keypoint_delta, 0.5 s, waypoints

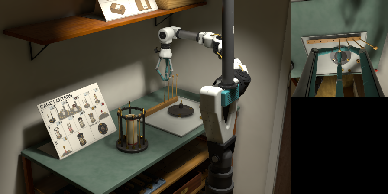R 122 909 2478, 0 100 0, 96 0 26, 7, tips 0 -8 198, 8 5 199, -10 6 199. Base. Camera 1108, 0 38 92, 100 0 0

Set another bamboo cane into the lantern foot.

R500450460506500502494500498t500512496i485490493m515491493 B500501500
